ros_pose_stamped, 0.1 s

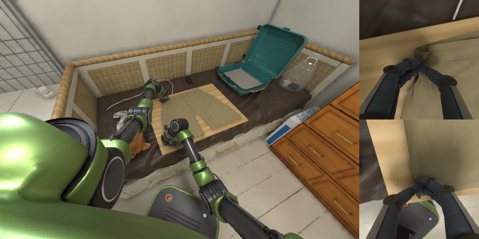R 418 225 36, 15 5 -99, 69 -72 7, 0, tips 0 -3 144, 12 6 148, -12 12 144. L 772 444 38, 23 11 -97, 49 -87 2, 0, tips 0 6 145, 12 -5 146, -12 -5 146. Base. Head 22 52. Camera 102 29 770, 57 23 -79, 37 -93 0
right_pose: {position: {x: 0.4179, y: 0.2249, z: 0.0357}, orientation: {x: 0.925, y: 0.373, z: 0.079, w: 0.006}}
right_gripper: {position: 0.0000}
right_thumb: {thumb_x: 0.0000, thumb_y: -0.0027, thumb_z: 0.1445}
right_index: {index_x: 0.0115, index_y: 0.0065, index_z: 0.1481}
right_middle: {middle_x: -0.0115, middle_y: 0.0116, middle_z: 0.1442}
left_pose: {position: {x: 0.7725, y: 0.4442, z: 0.0378}, orientation: {x: -0.960, y: -0.249, z: -0.128, w: 0.025}}
left_gripper: {position: 0.0000}
left_thumb: {thumb_x: 0.0000, thumb_y: 0.0061, thumb_z: 0.1450}
left_index: {index_x: 0.0115, index_y: -0.0047, index_z: 0.1464}
left_middle: {middle_x: -0.0115, middle_y: -0.0047, middle_z: 0.1462}
base: {forward: 0.0000, left: 0.0000, turn_left: 0.000}
head: {pan: 0.384, tilt: 0.907}

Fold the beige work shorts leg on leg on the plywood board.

right_pose: {position: {x: 0.4184, y: 0.2234, z: 0.0388}, orientation: {x: 0.925, y: 0.372, z: 0.079, w: 0.002}}
right_thumb: {thumb_x: 0.0000, thumb_y: 0.0236, thumb_z: 0.1266}
right_index: {index_x: 0.0115, index_y: -0.0212, index_z: 0.1329}
right_middle: {middle_x: -0.0115, middle_y: -0.0047, middle_z: 0.1373}
left_pose: {position: {x: 0.7735, y: 0.4428, z: 0.0411}, orientation: {x: -0.959, y: -0.249, z: -0.131, w: 0.025}}
left_thumb: {thumb_x: 0.0000, thumb_y: -0.0222, thumb_z: 0.1264}
left_index: {index_x: 0.0115, index_y: 0.0184, index_z: 0.1332}
left_middle: {middle_x: -0.0115, middle_y: 0.0179, middle_z: 0.1335}
base: {forward: 0.0000, left: -0.0001, turn_left: 0.000}
